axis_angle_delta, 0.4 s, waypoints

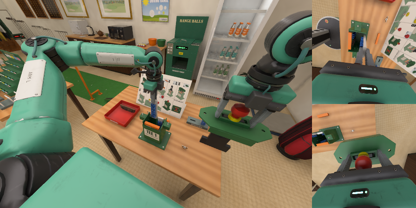R 420 -87 394, 0 0 -100, 1 -100 0, 80. L 505 231 291, 0 1 -100, 100 0 0, 9. Base. Head 26 42. Camera 131 37 638, 67 32 -67, 44 -90 0

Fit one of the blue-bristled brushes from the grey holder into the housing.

right position: 0.0 0.0 0.1; gripper: 7.0
left position: 0.0 0.1 -7.0; rotation: -0.98 0.18 -0.01 0.4; gripper: 0.0
base: 0.0 0.0 0.0
